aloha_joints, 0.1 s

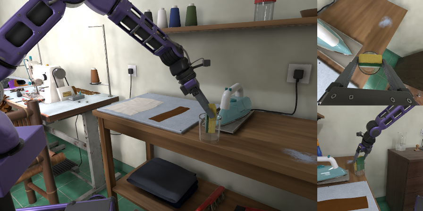R joints -18 40 1 88 -42 30 -112, 678 132 913, 53 -17 -83, -29 -96 0, 69. Torso joints 69. Camera 415 -554 1161, 11 95 -30, 99 -12 -3
[-0.309, 0.697, 0.009, 1.541, -0.732, 0.517, -1.954, 0.87, 0.069]

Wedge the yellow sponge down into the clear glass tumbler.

[-0.310, 0.696, 0.010, 1.541, -0.731, 0.517, -1.955, 0.94, 0.069]
